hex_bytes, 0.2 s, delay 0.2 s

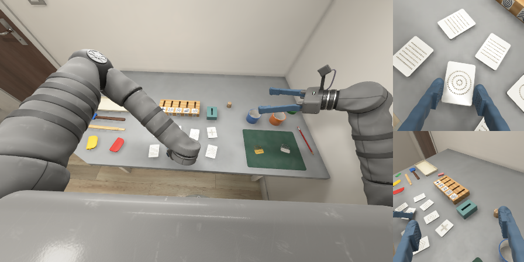R 283 393 396, -75 47 47, 57 7 82, 124. L -106 618 294, -29 85 44, 83 0 55, 48. Camera 653, 0 84 54, 100 0 0

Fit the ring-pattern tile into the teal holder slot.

8008008008008008000008057F97F5800800800B15
